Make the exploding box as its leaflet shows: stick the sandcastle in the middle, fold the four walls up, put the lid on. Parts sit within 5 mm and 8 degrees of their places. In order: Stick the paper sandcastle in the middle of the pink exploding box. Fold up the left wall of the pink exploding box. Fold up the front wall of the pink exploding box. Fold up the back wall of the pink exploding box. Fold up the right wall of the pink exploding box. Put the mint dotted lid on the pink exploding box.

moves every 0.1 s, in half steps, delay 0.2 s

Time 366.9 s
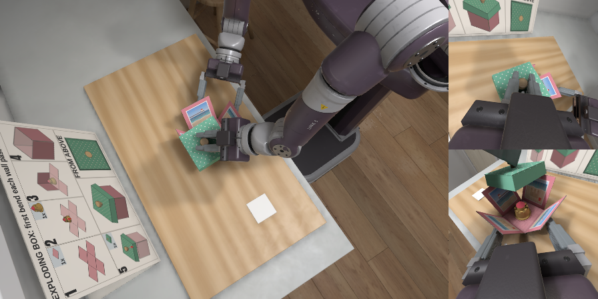C569 R495690349478549416403499524094e520594406 L486673322422559521505473596020e558577321

R496494478 L511486539
R496494478 L510488538
R496494479 L506490530
R496496484 L505492524
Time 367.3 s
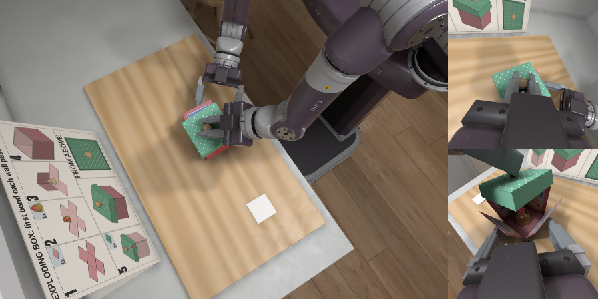C569 R494689345478549416403499524094e521594403 L488670330422559520505473596020e559573327

R497498486 L506496517
R499498489
L502498504
hold
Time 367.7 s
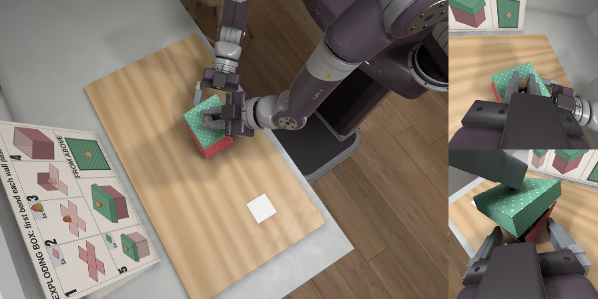C569 R493689341479549416403499524094e521594401 L489669334422559521505473596020e559571330

hold
hold
L502502504493500504500
R502498499 L504506507485502505500
L504510509477502507500
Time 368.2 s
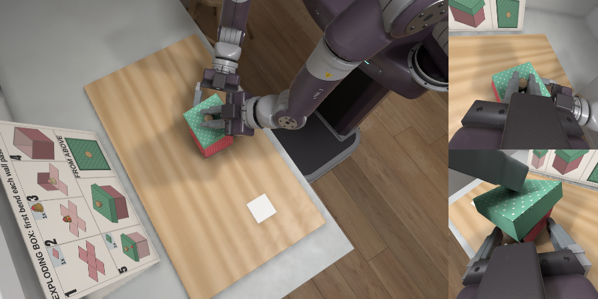C569 R493689341478549416403499524094e521594401 L489669335422559521505473596020e559571330

L505514511472502507500
L505514511472502507500
R502498504 L504512509478502504500
R504502512 L504508503488502504500
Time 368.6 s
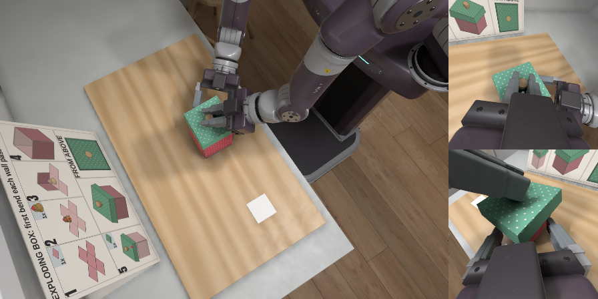C569 R493689340478549416403499524094e521594401 L489672336419557513508489599020e558573334

R507506523 L502506499
R512506539 L502506495
R517498552 L500508491
R519488560 L501510493
